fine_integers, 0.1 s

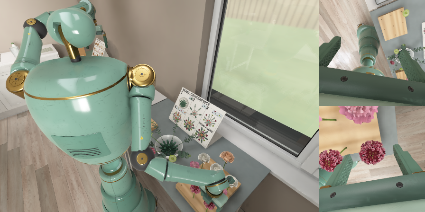R -270 -515 1002, 6 -7 -100, -82 -57 -1, 77. L 485 69 1493, 0 0 -100, 0 -100 0, 110. Base. Camera -597 -294 1816, 79 -1 -61, -4 -100 -3
-27014,-51452,100207,27476,-14455,1359,7687,48542,6899,149338,31415,5,-48,11000,0,0,0

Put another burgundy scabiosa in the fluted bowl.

-27069,-51378,98358,27448,-14479,1316,7687,48581,6867,149332,31419,6,-52,11000,1,-4,0
